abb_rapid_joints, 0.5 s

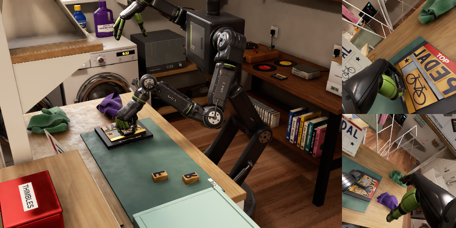R joints 120 9 -79 95 -96 101 -95, 424 52 398, 0 0 -100, 100 0 0, 96, tips 15 -12 123, 21 106 124, 4 106 125, -13 107 122, -28 104 102. L joints 24 20 -14 109 11 -94 26, 511 234 54, -3 1 -100, -99 -14 3, 22, tips 15 -21 124, 16 -70 125, 7 -45 63, -10 -43 56, -22 -42 51. Torso joints 457. Base. Camera 790 1551 788, -30 -84 -44, -94 34 -2
T_ROB_R: MoveAbsJ [119.6,9.0,-78.5,95.3,-96.4,100.9,-95.0], vmax, fine, tool0;
T_ROB_R: g_MoveTo 96.0;
T_ROB_R: Set_thumb [14.9,-12.0,123.1];
T_ROB_R: Set_index [21.1,105.6,124.2];
T_ROB_R: Set_middle [3.9,106.3,125.3];
T_ROB_R: Set_ring [-12.6,106.7,121.6];
T_ROB_R: Set_little [-28.2,104.4,102.2];
T_ROB_L: MoveAbsJ [23.6,20.2,-14.3,109.4,11.1,-94.2,25.6], vmax, fine, tool0;
T_ROB_L: g_MoveTo 21.6;
T_ROB_L: Set_thumb [14.7,-21.1,124.2];
T_ROB_L: Set_index [15.7,-70.5,125.3];
T_ROB_L: Set_middle [6.6,-45.0,62.9];
T_ROB_L: Set_ring [-10.5,-43.1,55.6];
T_ROB_L: Set_little [-22.0,-41.7,50.7];
Set_torso [457.0];
Set_base [0.0,0.0,0.0];

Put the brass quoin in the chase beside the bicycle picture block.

T_ROB_L: MoveAbsJ [21.8,20.5,-14.7,110.0,9.6,-91.4,26.0], vmax, fine, tool0;
T_ROB_L: g_MoveTo 7.0;
T_ROB_L: Set_thumb [17.7,-38.1,120.2];
T_ROB_L: Set_index [17.3,-54.4,121.5];
T_ROB_L: Set_ring [-10.7,-43.4,55.4];
T_ROB_L: Set_little [-21.4,-40.8,51.4];
Set_base [0.1,-0.1,0.0];
